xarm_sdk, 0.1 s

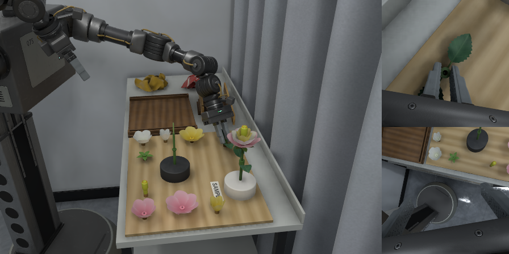R 348 -175 398, 24 37 -90, 70 -70 -10, 110. L 747 84 42, 38 -39 -84, -71 -71 0, 15. Camera 861 -1045 766, -18 84 -51, 98 21 -1
right.set_servo_cartesian([347.7, -175.4, 398.4, -173.6, -25.1, 42.3])
right.set_gripper_position(850)
left.set_servo_cartesian([746.9, 84.0, 41.8, 179.7, -33.1, -44.9])
left.set_gripper_position(116)

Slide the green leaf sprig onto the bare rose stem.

right.set_servo_cartesian([347.5, -175.2, 398.6, -173.7, -25.1, 42.3])
left.set_servo_cartesian([747.1, 83.9, 47.6, 179.7, -33.1, -44.8])
left.set_gripper_position(102)
